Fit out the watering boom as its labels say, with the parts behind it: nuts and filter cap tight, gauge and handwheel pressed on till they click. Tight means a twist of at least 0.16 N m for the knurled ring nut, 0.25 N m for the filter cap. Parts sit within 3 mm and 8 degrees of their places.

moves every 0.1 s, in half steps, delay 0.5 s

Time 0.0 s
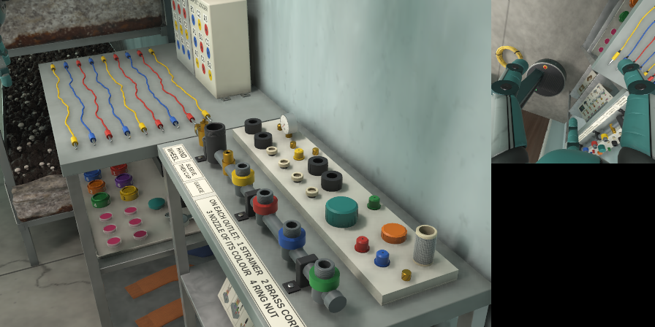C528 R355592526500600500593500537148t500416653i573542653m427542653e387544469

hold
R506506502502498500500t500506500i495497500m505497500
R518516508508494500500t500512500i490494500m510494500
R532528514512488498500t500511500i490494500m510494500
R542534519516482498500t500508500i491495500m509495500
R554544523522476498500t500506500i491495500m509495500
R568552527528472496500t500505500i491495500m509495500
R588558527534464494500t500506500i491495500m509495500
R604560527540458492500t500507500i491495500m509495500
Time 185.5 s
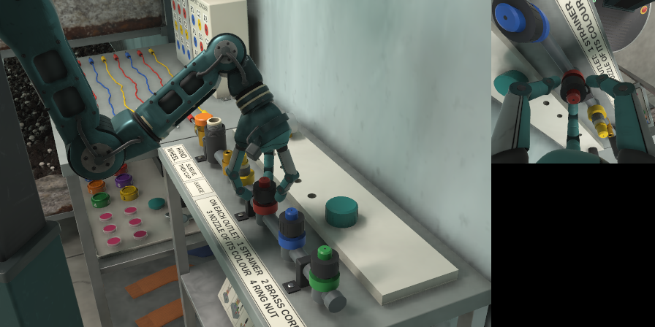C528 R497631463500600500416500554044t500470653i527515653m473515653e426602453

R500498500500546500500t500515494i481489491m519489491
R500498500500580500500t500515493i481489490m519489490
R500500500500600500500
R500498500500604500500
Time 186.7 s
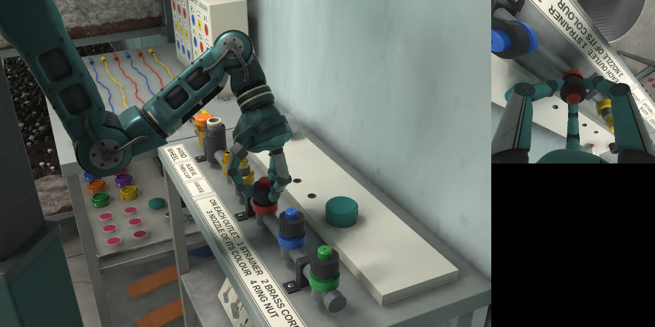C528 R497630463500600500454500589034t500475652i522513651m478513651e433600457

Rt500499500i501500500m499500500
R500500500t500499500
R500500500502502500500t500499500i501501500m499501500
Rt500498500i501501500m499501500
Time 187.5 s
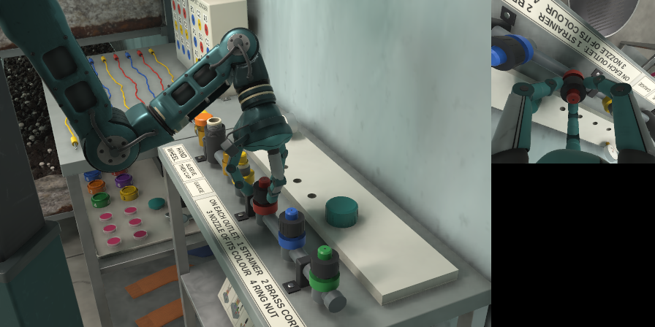C528 R497630463500600500459500591039t500472652i524514652m476514652e434600457

R498452524500468500500
R497456546500462500500
R497466570500462500500
R497482596500466500500
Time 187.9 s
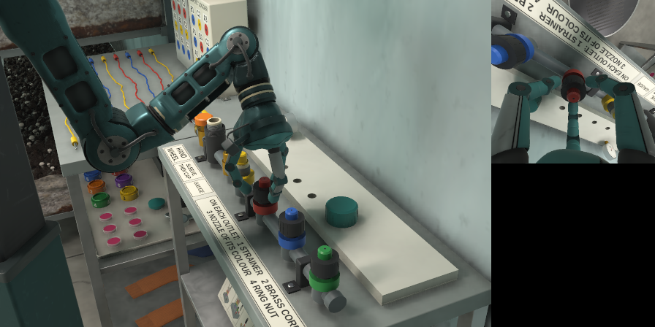C528 R497628463500600500456500590049t500467652i529516652m472516652e434600457

R495494612500472500500
R495506618500480500500m499500500
R495512618500486502500
R495518618502490502500
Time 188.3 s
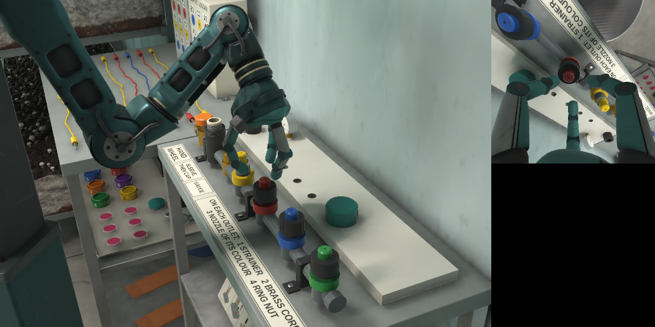C528 R497620471501600500435500576050t500466652i529517652m471517652e436599460

R495520618502488500500
R495524616502480500500
R497524616502470500500
R497526616502464500500
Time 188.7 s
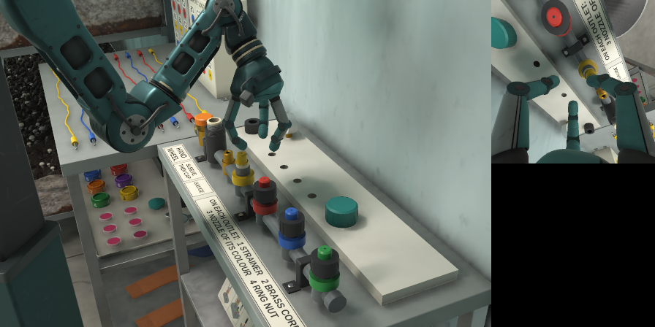C528 R496620495500600499424500565051t500466652i529517652m471517652e439596470

R497526616502464498500
R495528614502468498500
R495528608502472500500
R497526594502478500500
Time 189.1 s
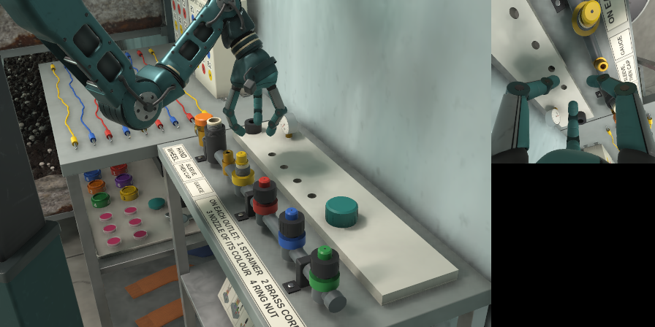C528 R494625519499600499415500553051t500466652i529517652m471517652e440591482

R499522578502484500500
R499520556502490498500
R500516538
R500512520
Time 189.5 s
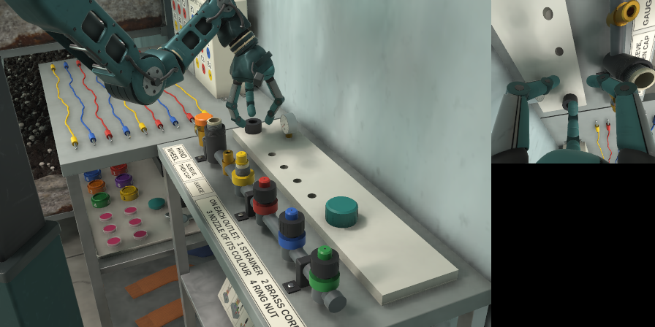C528 R493631543500600499405500532051t500466652i529517652m471517652e441584494

R502506512502500500500
R500504504
hold
hold
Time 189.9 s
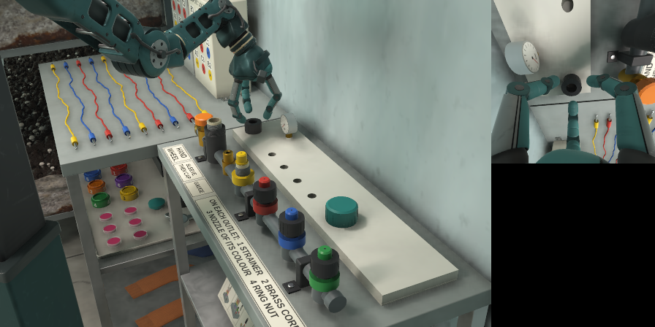C528 R493635555500600500403500525051t500466652i529517652m471517652e443576503

R500510500
R500520500
R502526500
R502524502
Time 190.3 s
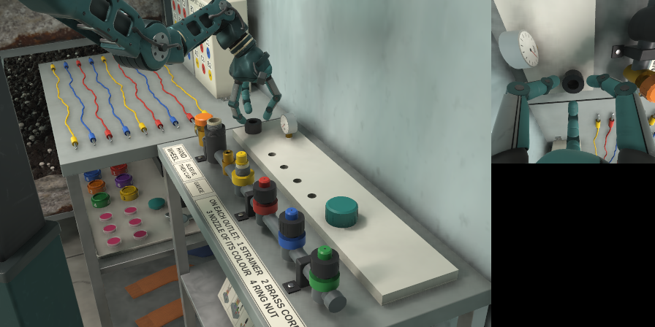C528 R493636557500600500403500524051t500466652i529517652m471517652e443575504

R500520500
R500514500
hold
R500502500
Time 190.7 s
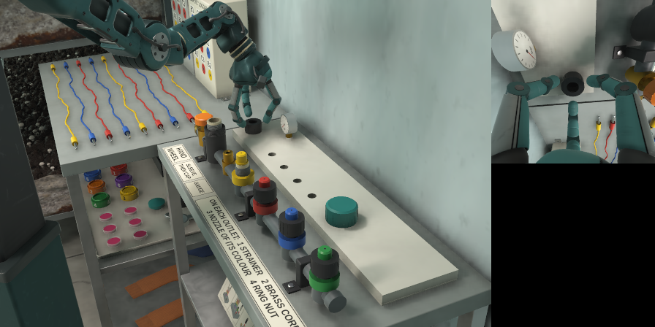C528 R493639557500600500403500524051t500466652i529517652m471517652e443575504

hold
hold
Rt500505500i496498500m504498500
hold
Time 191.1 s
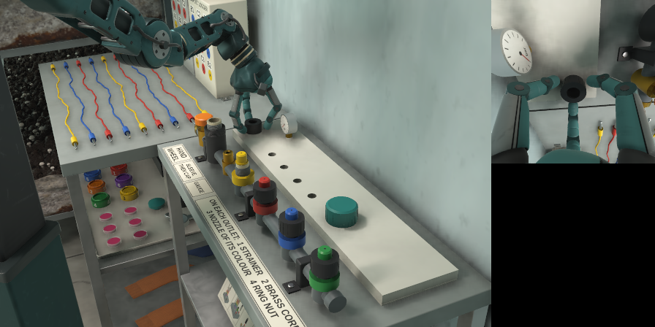C528 R493642557500600500403500525051t500466652i529517652m471517652e444574505

Rt500505500i496498500m504498500
Rt500504500i496498500m504498500
Rt500503500i496498500m504498500
Rt500505498i493496498m507496498
Rt500514494i482490492m517490492
Rt500517492i479488489m520488489
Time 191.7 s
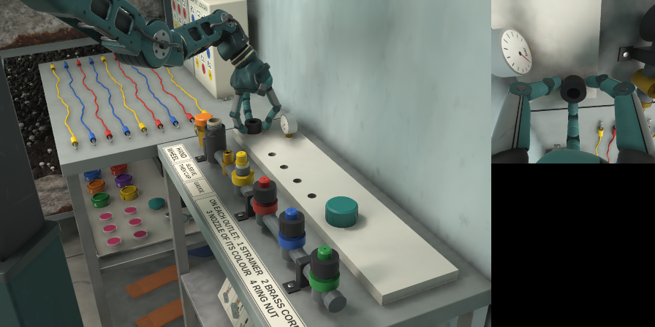C528 R493642557500600500403500525043t500471652i526515652m474515652e444574505

R500494500t500515494i481489490m518490491
R500486498m517490492
R498476486500496500500
R496468466500492500500m517490491
